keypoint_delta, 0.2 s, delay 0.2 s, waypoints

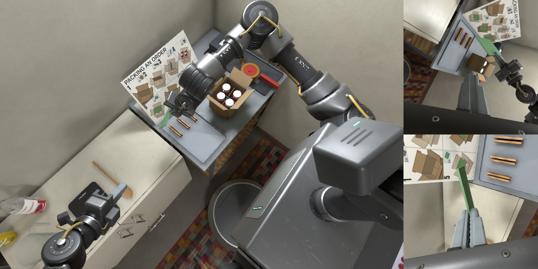R -137 737 388, -46 87 21, 82 50 -28, 2. L -254 619 68, 23 64 73, 19 -77 61, 0. Base. Camera 1036, -2 93 36, 100 2 0

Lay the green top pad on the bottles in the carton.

R501500501496497501504502499 L500500501 B490501425
